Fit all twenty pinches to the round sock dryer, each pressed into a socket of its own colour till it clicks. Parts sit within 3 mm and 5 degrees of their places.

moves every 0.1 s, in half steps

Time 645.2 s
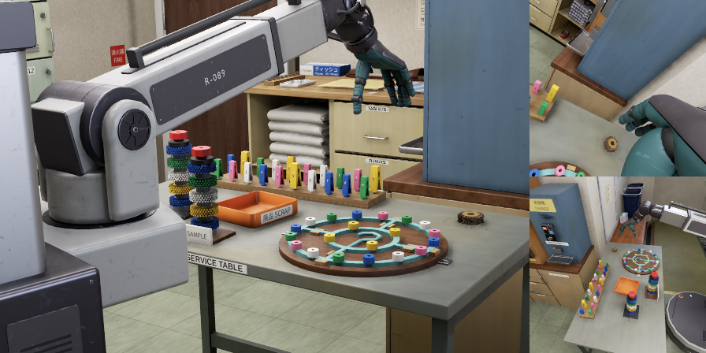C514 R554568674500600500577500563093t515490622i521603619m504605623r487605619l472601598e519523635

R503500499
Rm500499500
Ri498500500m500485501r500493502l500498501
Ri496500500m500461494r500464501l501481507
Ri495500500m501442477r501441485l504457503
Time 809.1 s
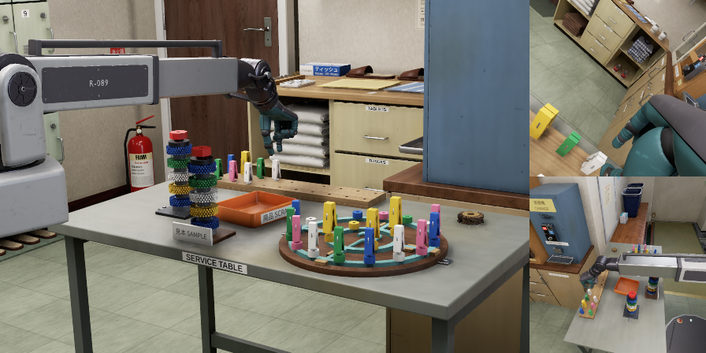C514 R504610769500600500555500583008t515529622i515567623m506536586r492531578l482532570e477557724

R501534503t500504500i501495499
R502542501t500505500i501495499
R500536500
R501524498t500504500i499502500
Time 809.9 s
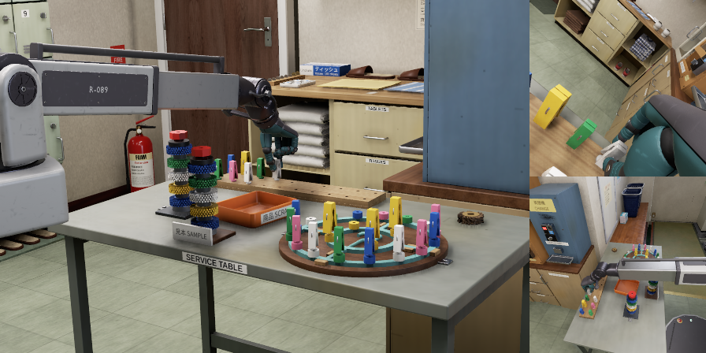C514 R503620770500600500555500583001t515537622i515568623m506536586r492531578l482532570e477566725

Rt503523489i504474493m500498496r500499496l501500497
Rt500497501i500499500m500500501r500501500l500501501
Rt501507497i501490498m500500499r500500499l501500500
R501488498t502517492i503480494m500499497r500499496l501500498
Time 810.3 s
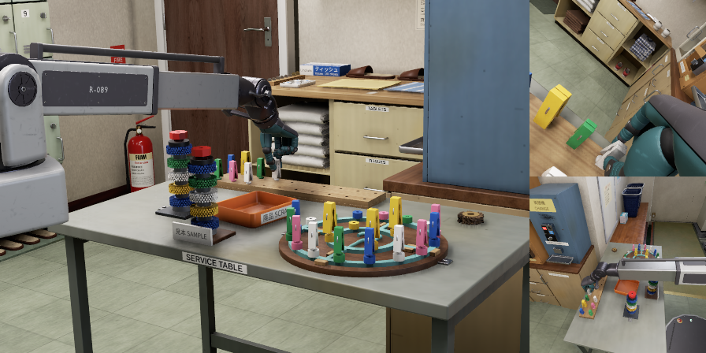C514 R503620770500600500555500583000t515537621i515565623m506535585r492531577l482532569e477566725

R503474497t502520491i503479494r500499496
R511454485t502518493i503481495m500498496r500499496l502499496
R521442470t502515494i503484496m501499496r500499496l502500496
R536450446t502514494i503485496m501499496r500499496
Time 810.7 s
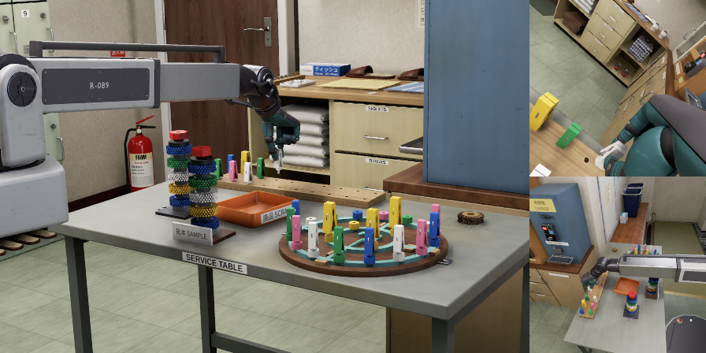C514 R505611767500600500555500583000t515538621i516563622m506534581r492530573l483531564e479558721

R551462424498500499500t502514495i502487497m500499496r500499496l501499496
R560476412t502513495m500499496r500499496l500499496
R564482410i501487497m500499496r500499496
R562488409i501488497m500499496r500499496l500500497
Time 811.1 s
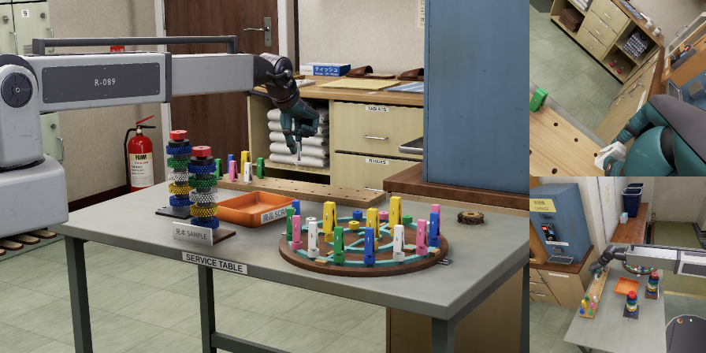C514 R517605749500600500555500583000t515538621i516563622m507533576r492529569l483530559e488553706

R562492409m500499496r500500496
R561496411497500501500t502512495m500500496l500501498
R561496411t502513495i502488497r500500497
R561498411m500501498r500500497
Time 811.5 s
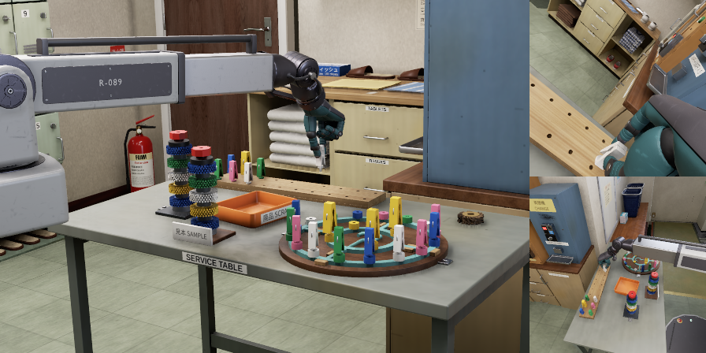C514 R530604729500600499555501583000t515538621i516563622m507532571r492528565l483531557e499551689

R562498409
R561500411
R561500411
R562502409
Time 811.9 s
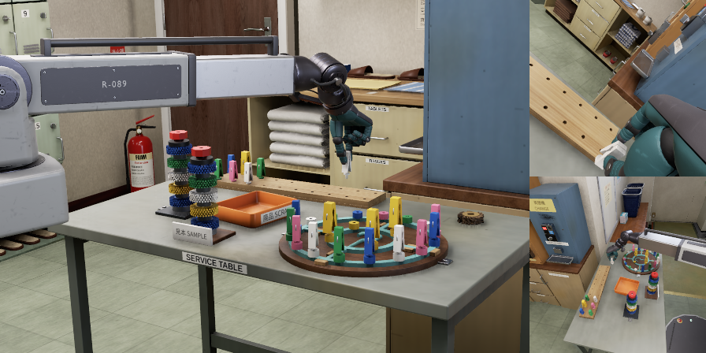C514 R544604710500600499555501583000t516538621i516564622m507533570r492528564l483531556e510551672

R562502409497500501500
R561502411
R561502411
R561504411
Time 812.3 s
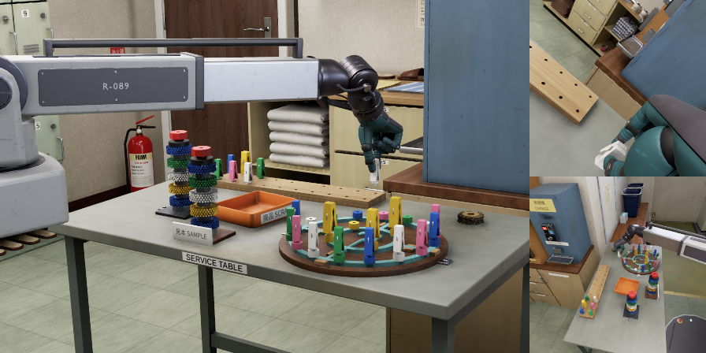C514 R557604690499600498555502583000t516538621i516564622m507533570r492528564l483531556e522551656

R561506411
R561510411
R560512412
R555518421498500499500
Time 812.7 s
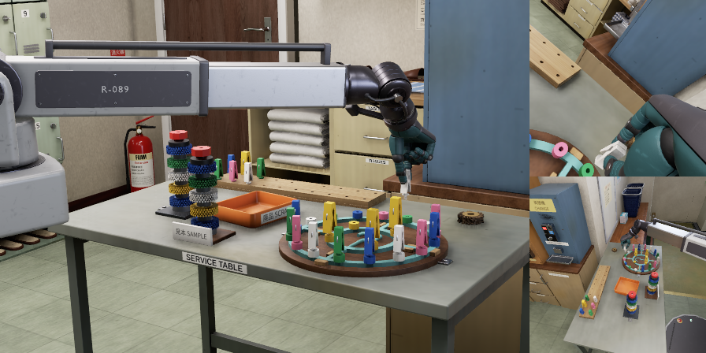C514 R570606670499600498555502583000t516538621i516564622m507533570r492528564l483531556e534553639

R546524430
R529526456
R515526480
R504518495
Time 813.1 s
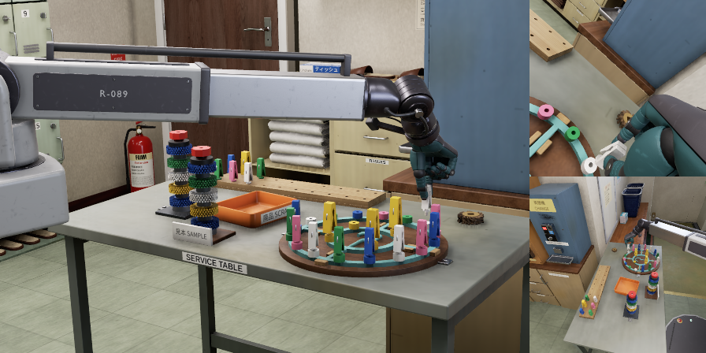C514 R577611660499600498555502583000t516538621i516564622m507533570r492528564l483531556e541558631

hold
hold
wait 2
R501500503
R498500504
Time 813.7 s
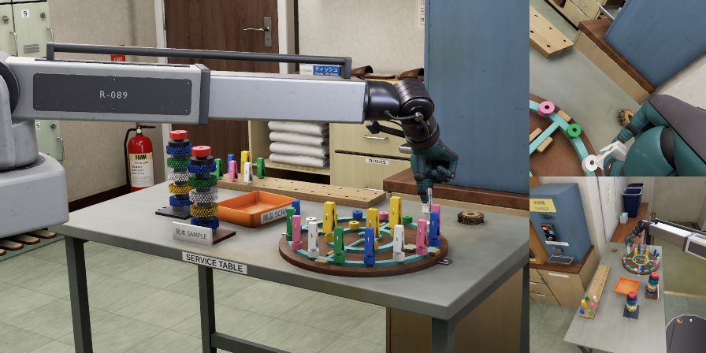C514 R577612660500600498555502583000t516538621i516564622m507533570r492528564l483531556e541558631

R498500504
hold
hold
hold
R499504497504500500500
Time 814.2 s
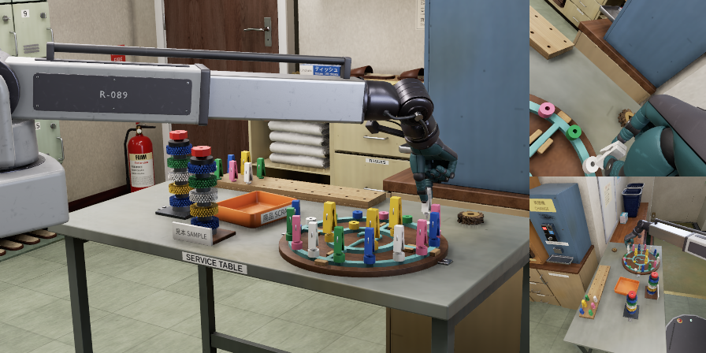C514 R577612660500600498555502583000t516538621i516564622m507533570r492528564l483531556e540558631

R498510495510500498500
R498512495510500498500
R501512498
R502512501
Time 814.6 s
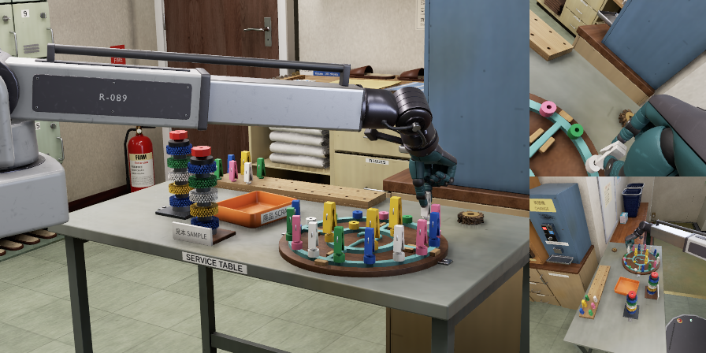C514 R576615659501600503555497583000t516538621i516564622m507533570r492528564l483531556e540562628

R500512500
hold
hold
hold
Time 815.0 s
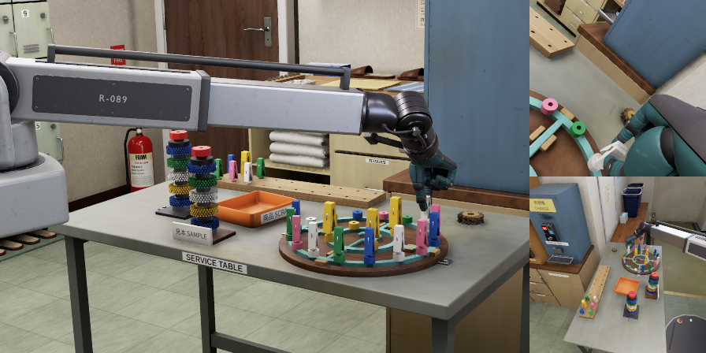C514 R576616659501600503555497583000t516538621i516564622m507533570r492528564l483531556e540563628

R501508503t503522489i503478493m500500501r499501500l501500502
R502514501t505534479i506465485l501500503
R502520501t506537476i508461482l501500502
R502528501i508460481r500500498
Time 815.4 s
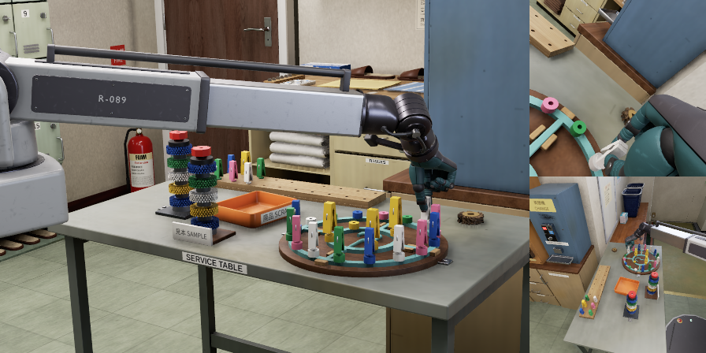C514 R576617659501600503555497583000t516540620i516564622m507533571r492529565l483531557e540564628

R500530500t505534478i508459480m500500499
R503530503l501500500
R503522503
R504514502
